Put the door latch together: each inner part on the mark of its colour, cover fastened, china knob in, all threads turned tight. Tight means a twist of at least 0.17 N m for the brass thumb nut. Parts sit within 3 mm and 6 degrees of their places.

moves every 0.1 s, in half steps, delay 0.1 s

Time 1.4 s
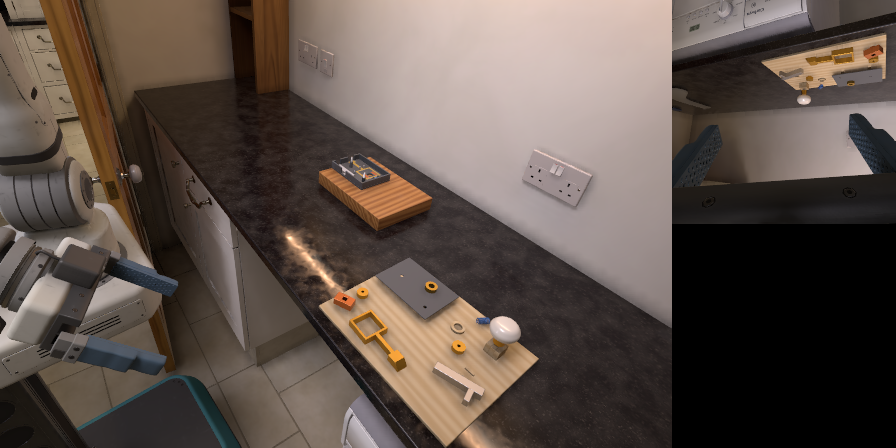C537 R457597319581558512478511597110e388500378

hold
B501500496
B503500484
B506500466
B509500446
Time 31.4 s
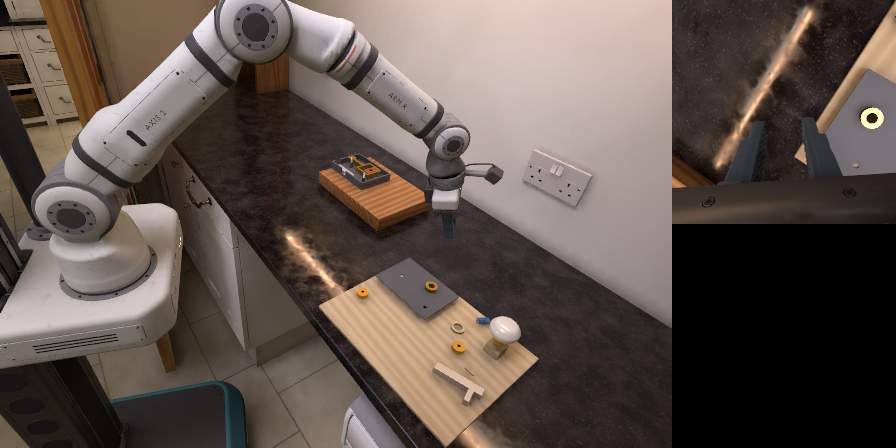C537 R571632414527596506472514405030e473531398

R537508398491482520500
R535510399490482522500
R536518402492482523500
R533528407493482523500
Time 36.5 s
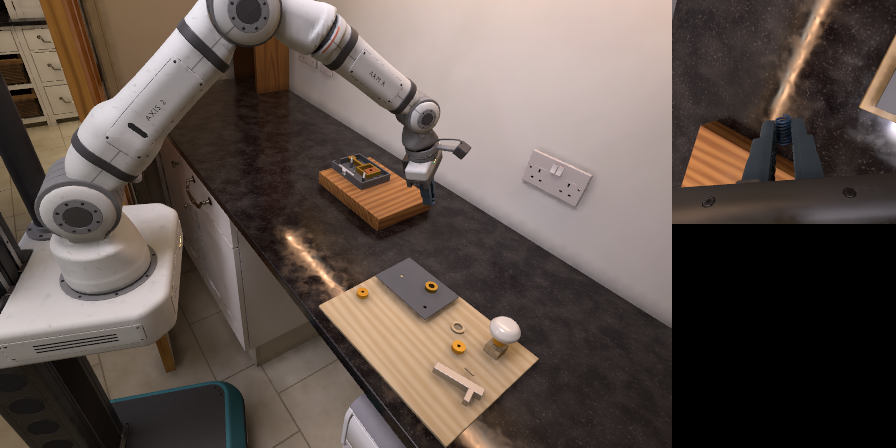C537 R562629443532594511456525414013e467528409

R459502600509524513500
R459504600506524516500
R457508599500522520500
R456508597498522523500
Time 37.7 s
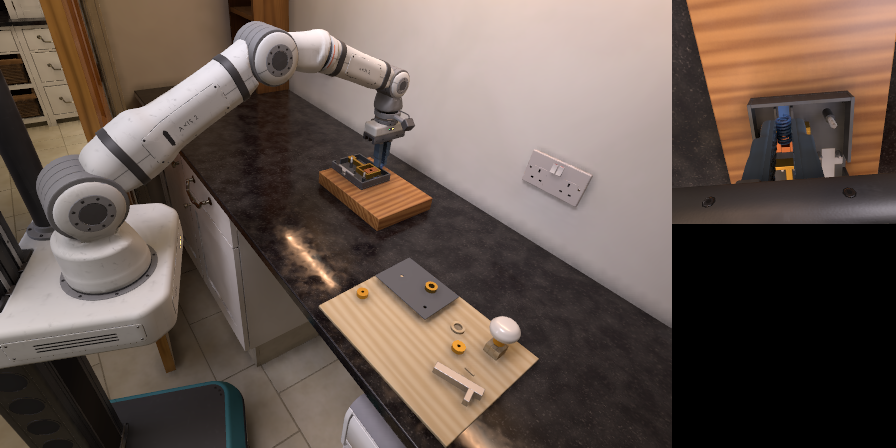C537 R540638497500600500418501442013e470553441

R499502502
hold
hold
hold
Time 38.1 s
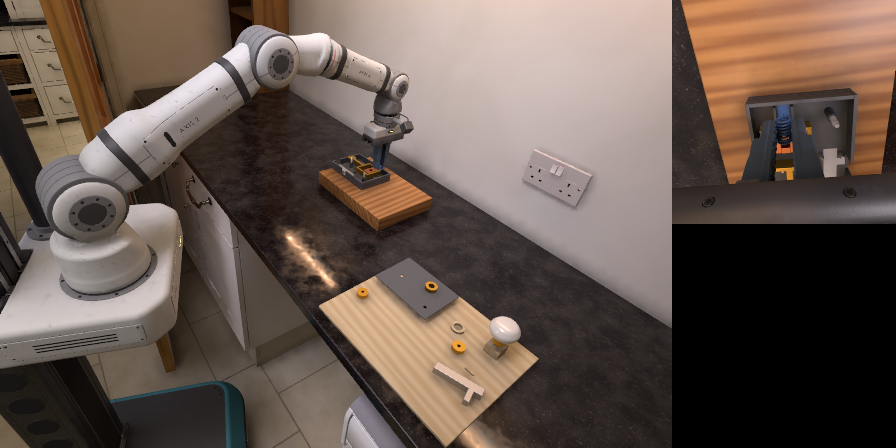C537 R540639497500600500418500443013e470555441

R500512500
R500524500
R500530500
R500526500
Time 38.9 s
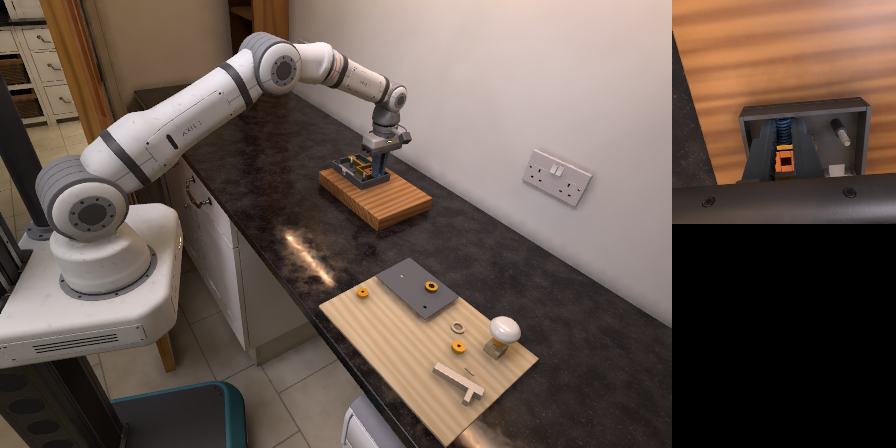C537 R540647497500600500418500443013e471558442

hold
hold
R500498500500500500510
R500498500500500500506
hold
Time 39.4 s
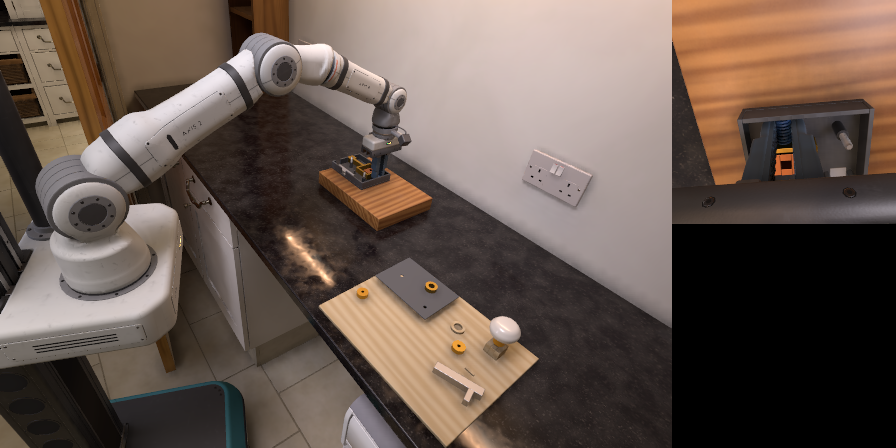C537 R540647497500600500418500443013e471558442

hold
hold
hold
R498476499
R500452496
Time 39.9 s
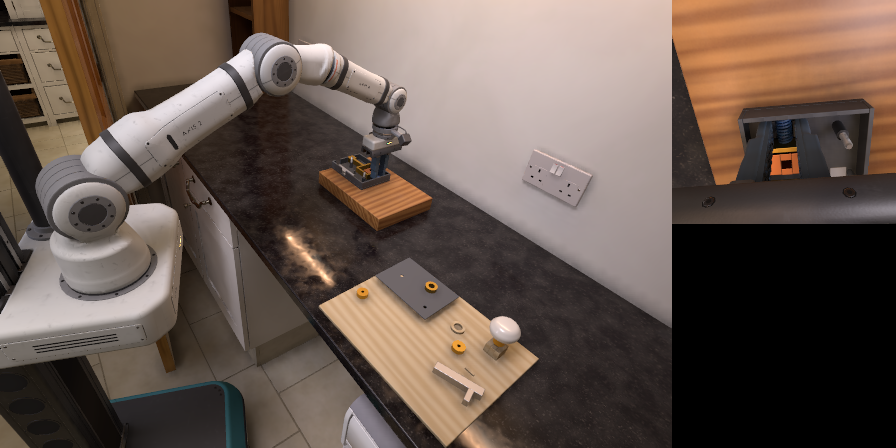C537 R540647497500600500418500443019e471558442

R503436479502496496500
R506440459503490495500
R510460436503482488500
R514482418505474485540
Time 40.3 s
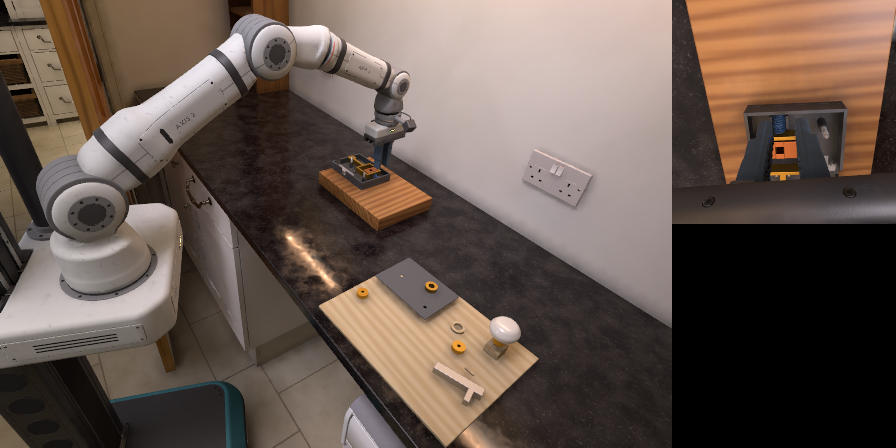C537 R541635492503600502421503439019e469550438

R515492412504468482540
R518492411504468482540
R515492412502468481540
R516492410500468480540
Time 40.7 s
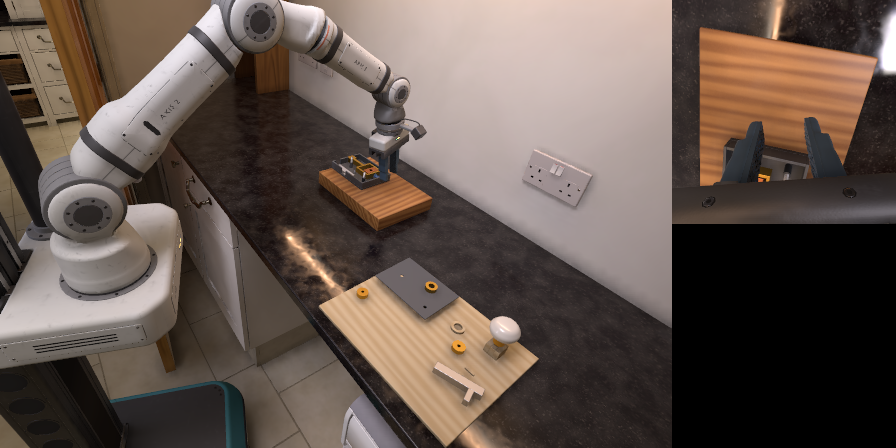C537 R544633474515599507438515423039e465535427

R515494408498466481540
R516494406497466483540
R516494401493466486540
R517494399491468487534
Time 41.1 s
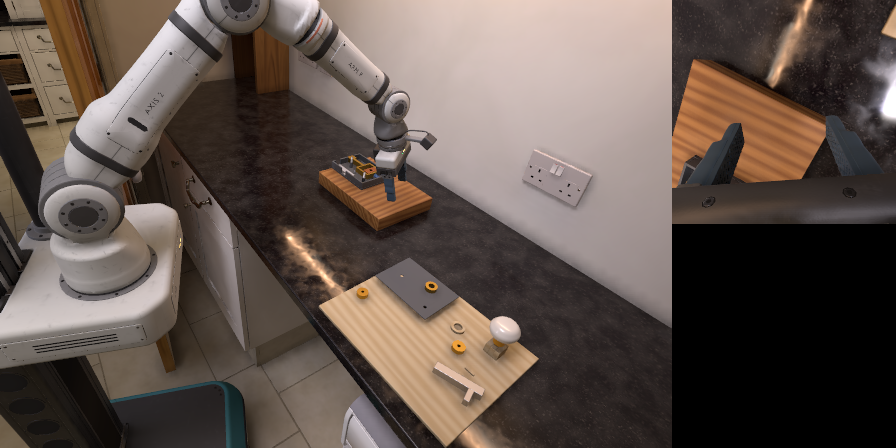C537 R547632454526596511461521410075e462526415

R516498397488468488500
R516498397487466490500
R515498394486466493500
R515498394483466494500
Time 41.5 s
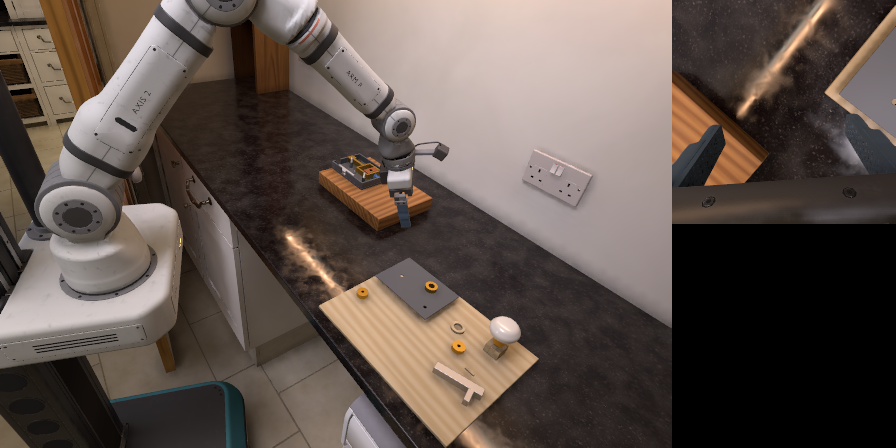C537 R550632432531595510486515402104e460522405

R515500394482466496500
R515500394482468496500
R515500394484468497500
R513500393483466499500
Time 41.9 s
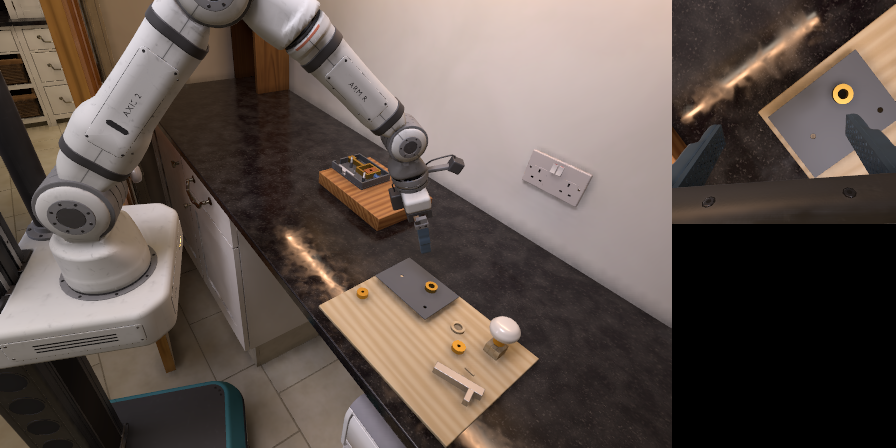C537 R553632410532595506510503401104e461520396

R513500393485464499500
R513502393489464499500
R515504394493464501500
R515504394495464502500
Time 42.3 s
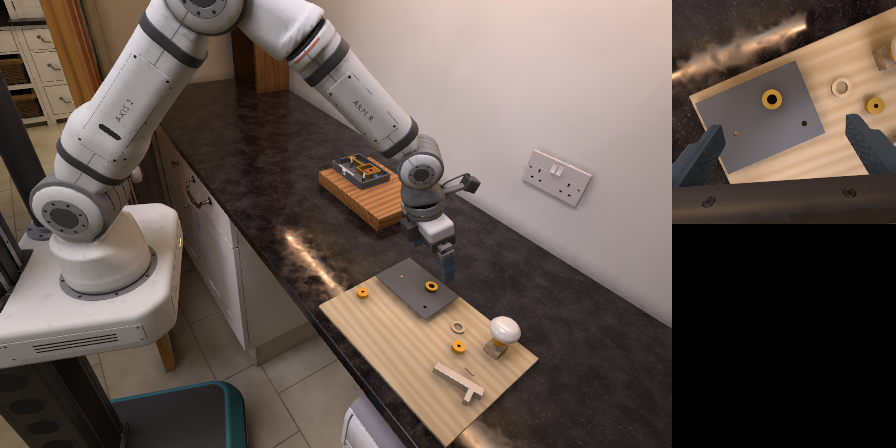C537 R556632387531595506535494406104e462520386

R513504398496462503500
R511504401501462503500
R512506404505462503500
R512508406506462501500
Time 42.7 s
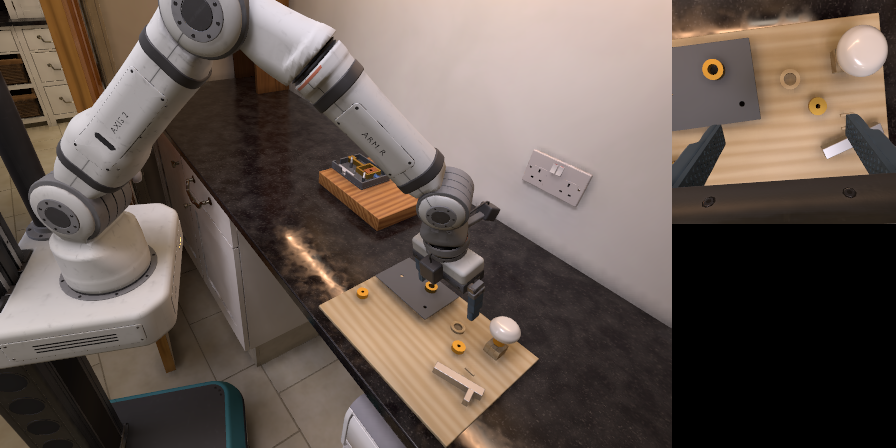C537 R558633366527595513559495419104e466524374

R511514408506464501500
R511524412506466501500
R509546425506474501500
R507564443504482500500
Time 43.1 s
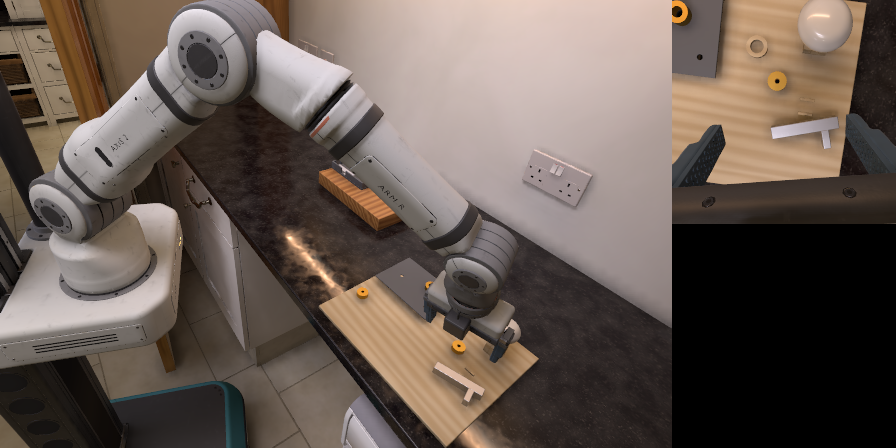C537 R561637347521595524577499437104e472533361

R505562467
R501548483
R501526494500500500500
hold
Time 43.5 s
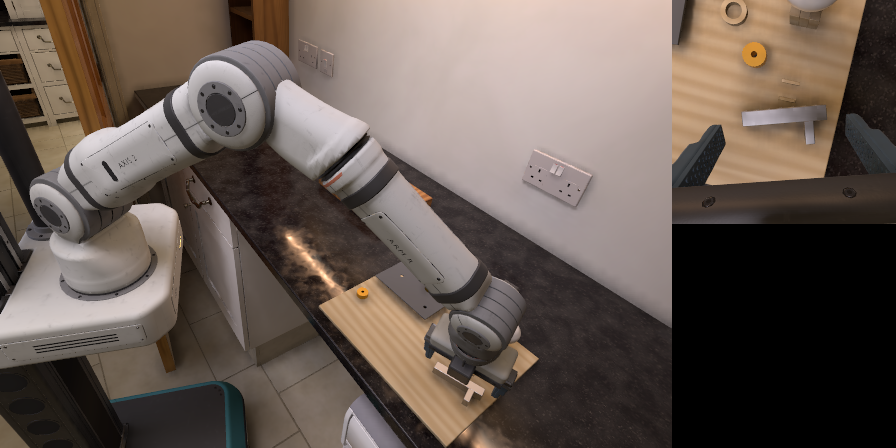C537 R561649340519594527581500441104e477542354

hold
hold
hold
R502512505
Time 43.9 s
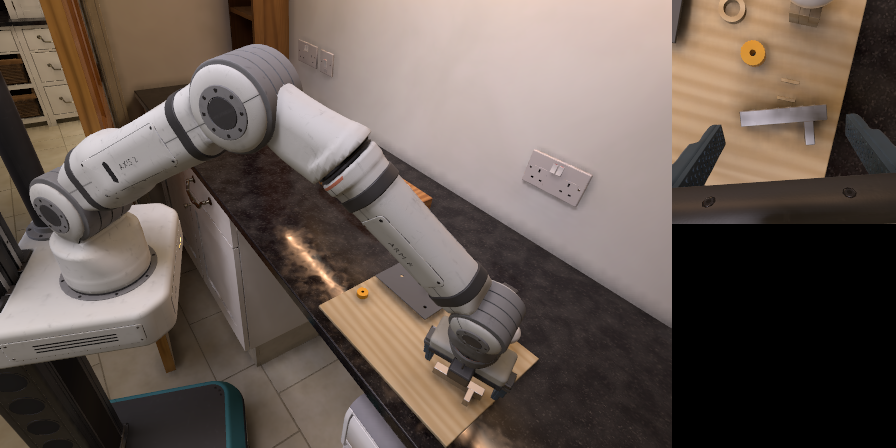C537 R561649340519594527581500441104e478543354

R503526508501500498500
R504532511
R505528509
R505524509
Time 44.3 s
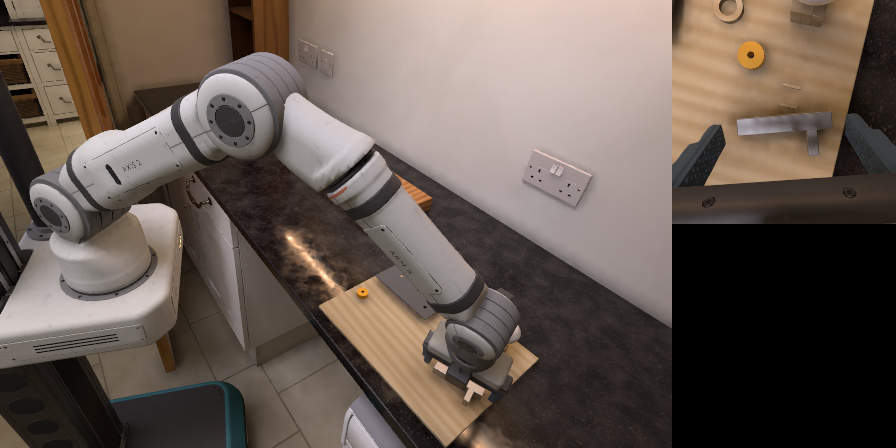C537 R562654342520594528581500441104e479545354

R504520506
hold
hold
R500500500
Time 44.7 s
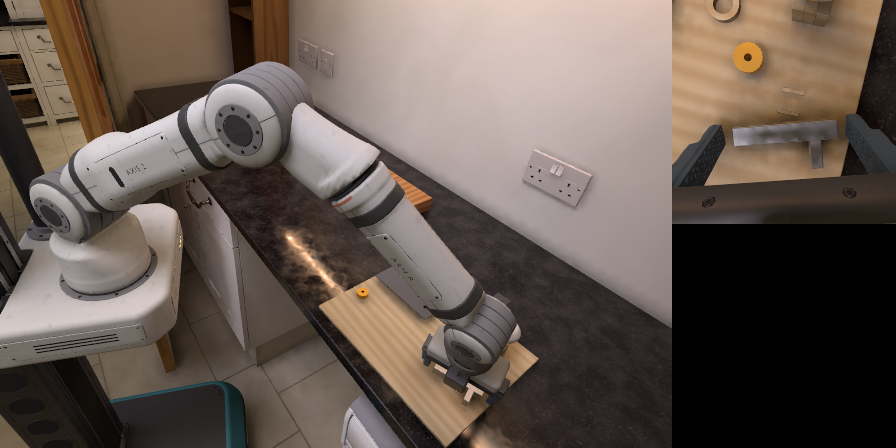C537 R563657343520594528581500441104e481547354

R500500500500500500466
hold
hold
hold
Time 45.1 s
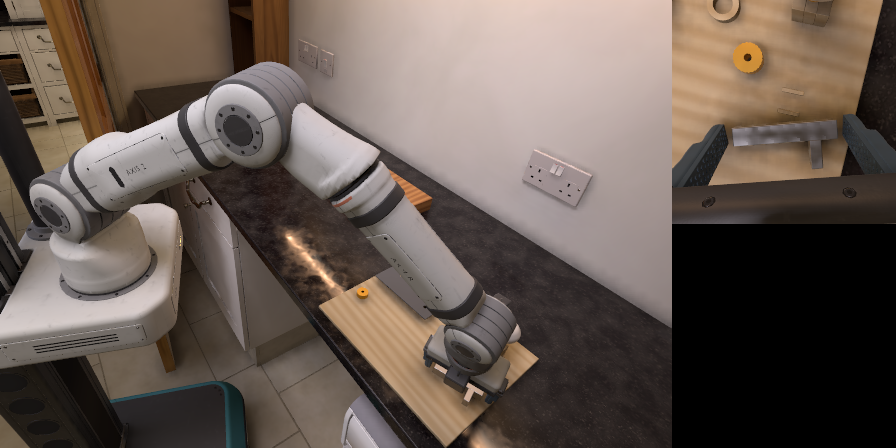C537 R563657343520594528581500441095e481547354

hold
R500500500
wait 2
R499474502
R498444504
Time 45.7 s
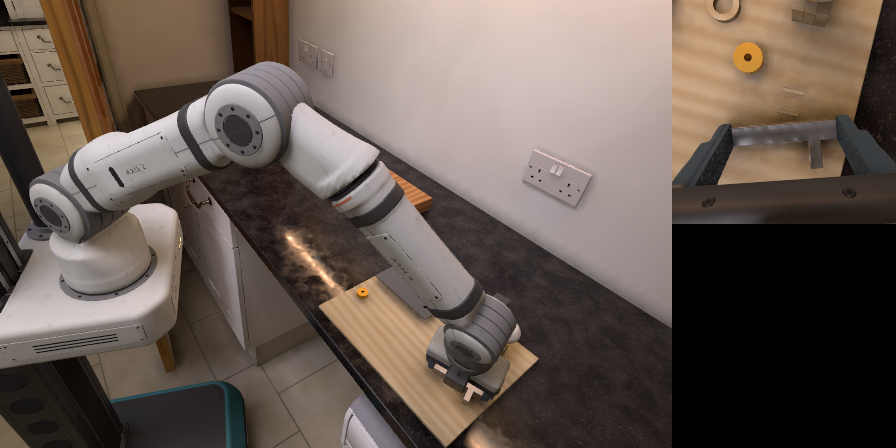C537 R563657343520594528581500441087e481547354

R497418507
R495410511
R491410529
R487420551500502500500
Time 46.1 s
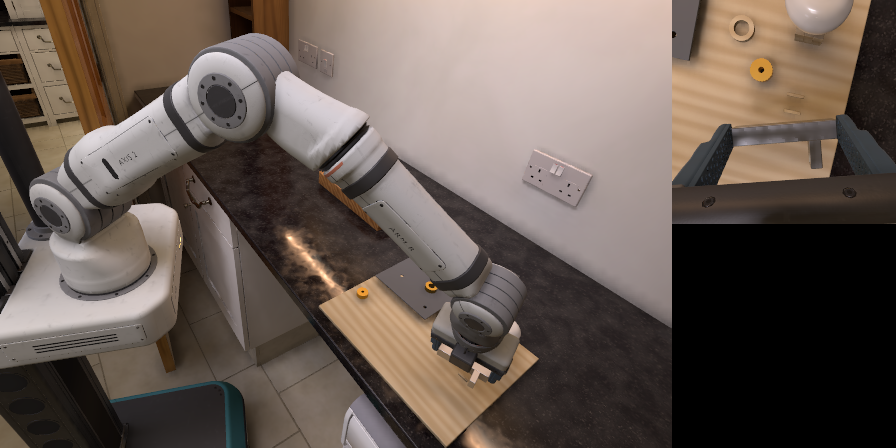C537 R562643344520594527581500441087e476539357

R479444576500504500500
R471470593500506500500
R468486604500506500500
R467490606500506500500
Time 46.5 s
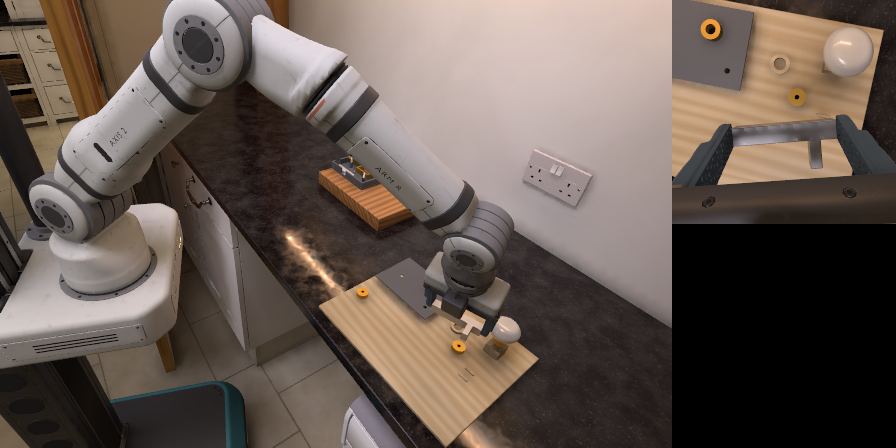C537 R558631359521594527579500439087e469528365

R466492608499506502500
R467494606499506502500
R469494607500506500500
R469494607502506501500
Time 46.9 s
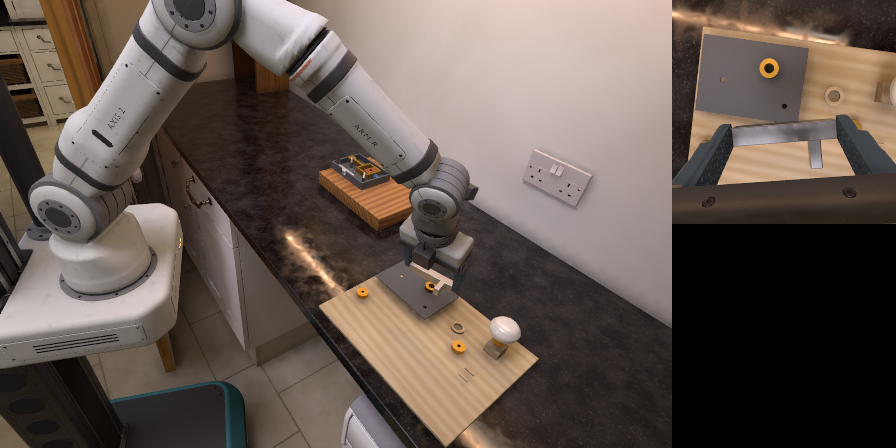C537 R552630382522594525576500435087e463521377

R467494606502506501500
R467496606500506500500
R469496607500506500500
R468496609500506500500
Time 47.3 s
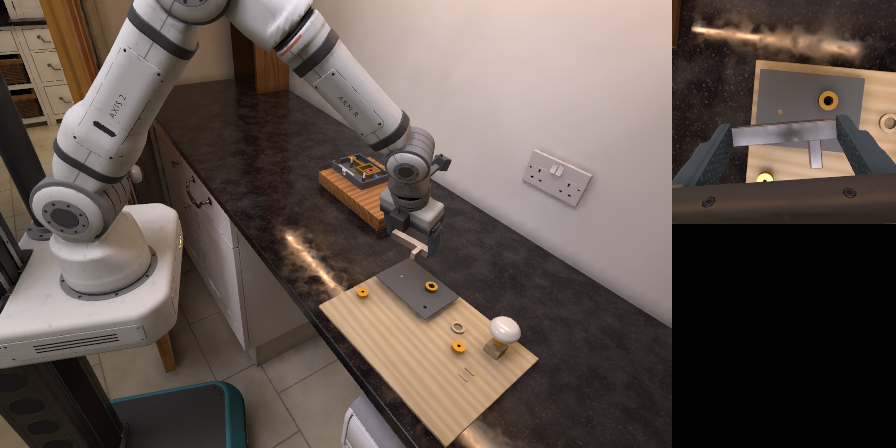C537 R546629404523594524573500432087e458517387

R469498607500506500500
R467498606503506499500
R467498606502506501500
R467498606500506500500
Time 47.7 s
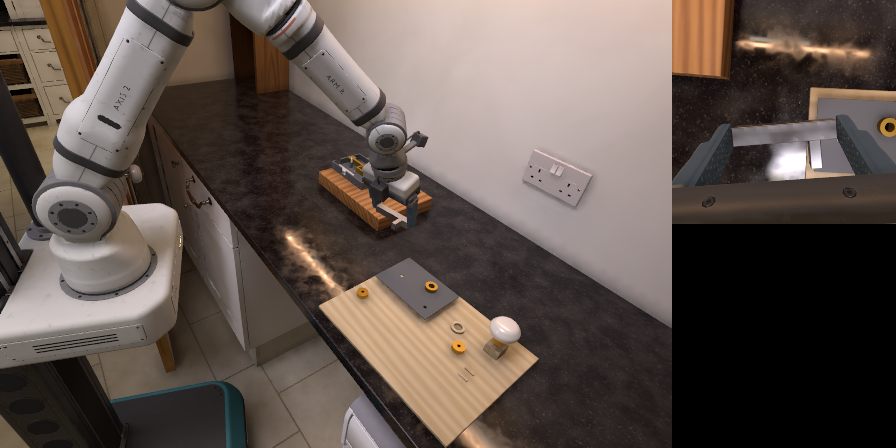C537 R539629427524594523570500428087e454516397

R469498607500504500500
R469500607502506501500
R469500607502506501500
R469502607501506498500
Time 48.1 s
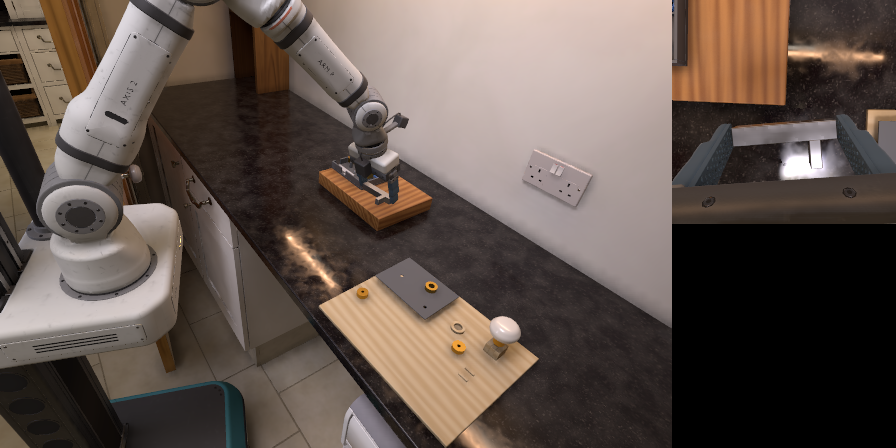C537 R533629450525594522567500425087e451516407

R467502606501506498500
R467502606500506500500
R469502607502506501500
R469504607502506501500
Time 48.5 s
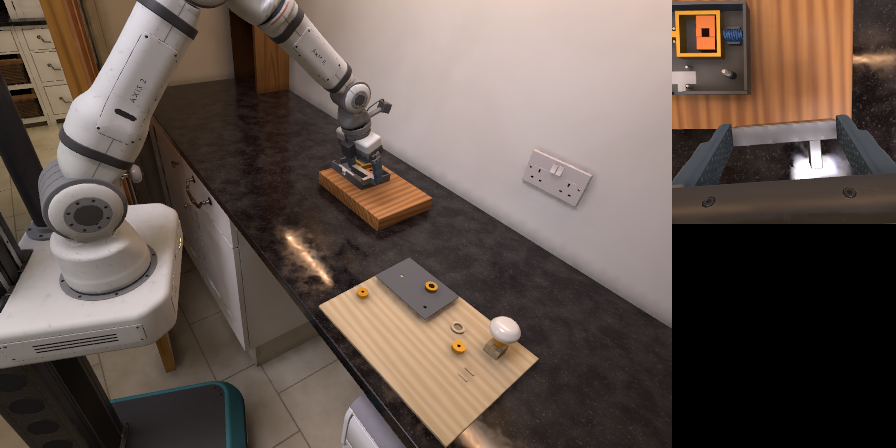C537 R527630472526594521563500422087e449519418

R467506606500506500500
R469506607501506498500
R469512603501506498500
R472520591502506501500
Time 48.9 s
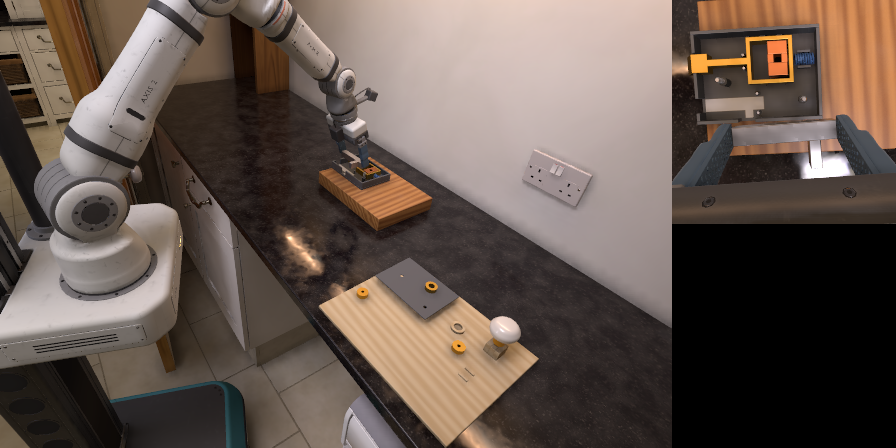C537 R520631495527594519559500420087e448524430

R482528562
R490528535
R496518514
R498508504501500498500
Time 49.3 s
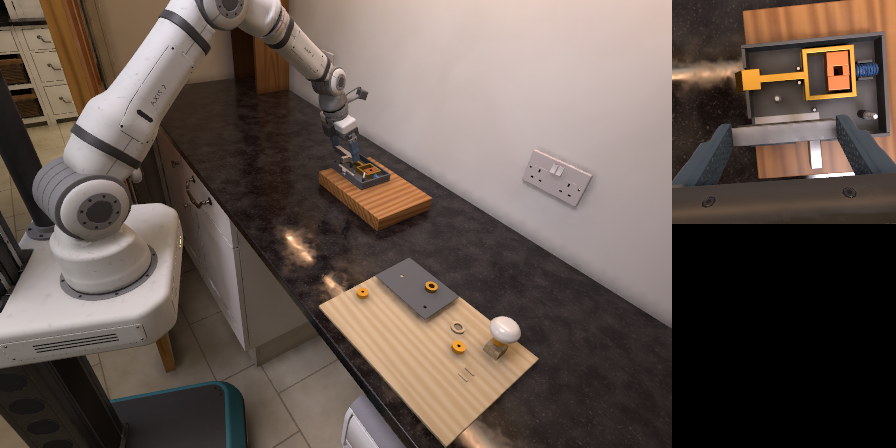C537 R516637510527594519557500418087e448531440

hold
hold
R500496500
hold
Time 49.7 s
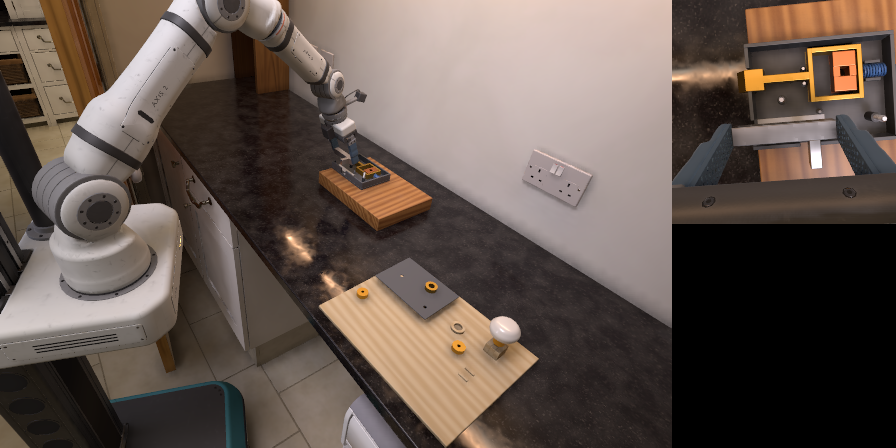C537 R516638510528594519557500418087e449531440

hold
hold
R500512500
R500524500
R500526500
